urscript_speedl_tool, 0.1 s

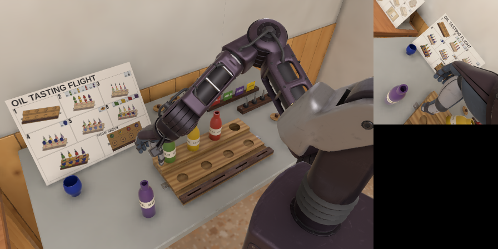R -96 550 499, 0 100 1, -77 0 64, 59, tips 12 4 104, 18 75 106, 4 75 106, -10 75 102, -23 75 92. Base. Camera 766, 0 66 75, 100 0 0

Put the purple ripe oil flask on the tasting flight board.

speedl(in_tool([0.129, -0.023, 0.116, 0.00, 0.03, 0.01]), a=5)
rq_move(68)
set_thumb([0.000, 0.000, 0.000])
set_index([0.000, 0.000, 0.000])
set_middle([0.000, 0.000, 0.000])
set_ring([0.000, 0.000, 0.000])
set_little([0.000, 0.000, 0.000])
set_base([0.000, 0.000, 0.00])
